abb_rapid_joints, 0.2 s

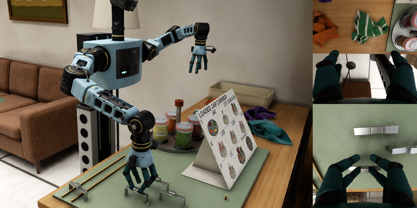R joints 82 62 -100 65 94 -74 6, 516 -476 61, -1 0 -100, 100 -4 -1, 20, tips 19 -18 131, 19 19 131, -19 18 131, -19 -19 131. L joints 165 75 -144 121 113 -99 130, 363 324 310, 0 0 -100, 0 -100 0, 112, tips 19 66 131, 19 -66 131, -19 -66 131, -19 66 131. Torso joints 706. Base. Camera 973 -1160 611, -48 82 -31, 86 52 3
T_ROB_R: MoveAbsJ [82.4,61.6,-100.2,65.2,93.8,-73.6,5.7], vmax, fine, tool0;
T_ROB_R: g_MoveTo 20.4;
T_ROB_R: Set_thumb [18.5,-18.1,130.9];
T_ROB_R: Set_index [18.6,18.5,131.0];
T_ROB_R: Set_middle [-18.6,18.1,131.4];
T_ROB_R: Set_ring [-18.6,-19.0,131.0];
T_ROB_L: MoveAbsJ [165.0,74.8,-144.2,121.5,113.3,-98.7,130.0], vmax, fine, tool0;
T_ROB_L: g_MoveTo 111.7;
T_ROB_L: Set_thumb [18.6,66.1,131.0];
T_ROB_L: Set_index [18.6,-66.1,131.0];
T_ROB_L: Set_middle [-18.6,-66.1,131.0];
T_ROB_L: Set_ring [-18.6,66.1,131.0];
Set_torso [706.1];
Set_base [0.0,0.0,0.0];

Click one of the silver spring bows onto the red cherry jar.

T_ROB_R: g_MoveTo 11.6;
T_ROB_R: Set_thumb [18.5,-13.1,130.9];
T_ROB_R: Set_index [18.6,13.5,131.0];
T_ROB_R: Set_middle [-18.6,14.7,131.0];
T_ROB_R: Set_ring [-18.6,-17.1,131.1];
Set_base [0.0,-0.1,0.0];
